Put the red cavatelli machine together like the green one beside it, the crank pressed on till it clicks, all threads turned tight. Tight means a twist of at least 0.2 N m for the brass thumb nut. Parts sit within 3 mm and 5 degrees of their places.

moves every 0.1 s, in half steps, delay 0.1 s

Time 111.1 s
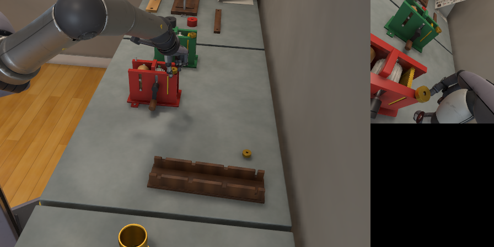C540 R497646482500600500555500583018t514519604i513562605m506536562r492534555e452568403

R439498585i500499500e486456583
R404498541e459436548
R411496479t509504501e452448492
R481496435t512511500e479496435
R554500419t503504500e515550411
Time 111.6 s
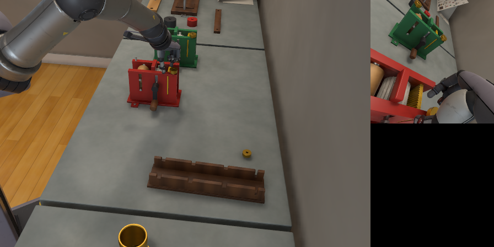C540 R488645488501600499555500583019t512516605i513560605m506536562r492534555e450563412

R590502463t500501500e541566452
R583506516
R512502567i500494499
R439498585i500498500
R404496539
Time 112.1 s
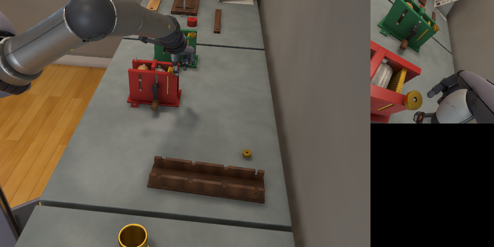C540 R499646487500600499555501583018t511517605i513560605m506536562r492534555e454570407

R413496480
R481494437t514511500e479496435
R554500419t504504500e517552407
R590502463t501501500e543568448
R585506515t499500500i499497499e543550512
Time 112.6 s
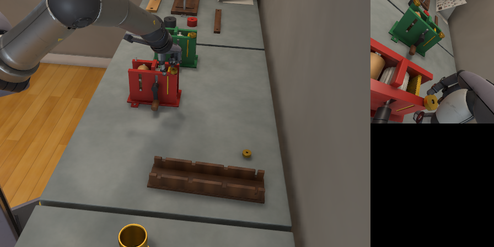C540 R490645484501600500555499584018t514519604i515563606m506536562r492534555e449564406

R513502565i499494499e519500565
R439498585t499500500i499499500e481452587
R404496541e455432554
R413498484e450444501
R488494453t516510501e488500451
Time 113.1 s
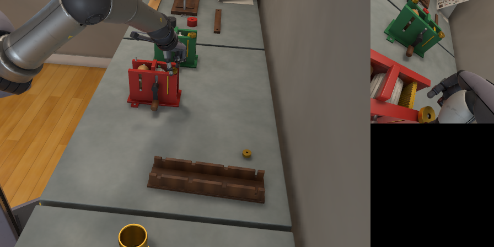C540 R492646490500600499555500584023t506513604i512560605m506536562r492534555e451565413

R569500443t505504500e530556429
R588502457t501501500e541566442
R561504473e526544469
Re511518489
Rt499500500
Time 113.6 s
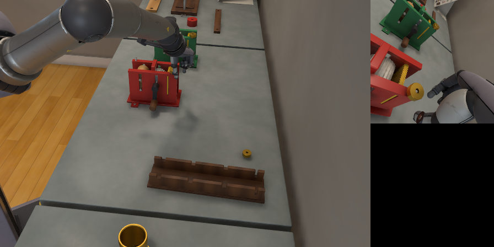C540 R500646482500600500555500583017t514519605i512560606m506536562r492534555e453569405

hold
hold
hold
hold
hold
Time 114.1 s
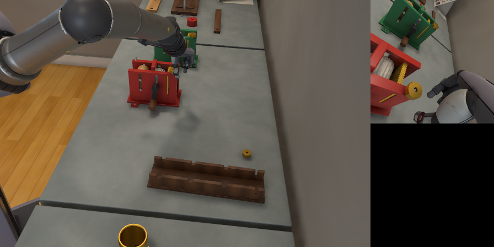C540 R500646482500600499555500583017t513519605i512560606m506536562r492534555e453570404

hold
hold
hold
hold
hold
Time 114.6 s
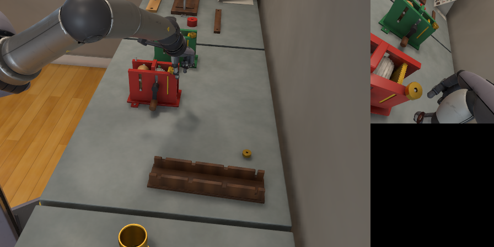C540 R500646482500600499555500583017t513519605i512560606m506536562r492534555e453570404

hold
hold
hold
hold
hold
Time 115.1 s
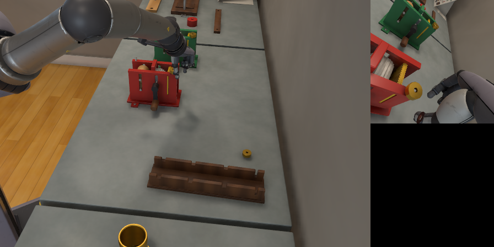C540 R500646482500600499555500583017t513519605i512560606m506536562r492534555e453570404

hold
hold
hold
hold
hold
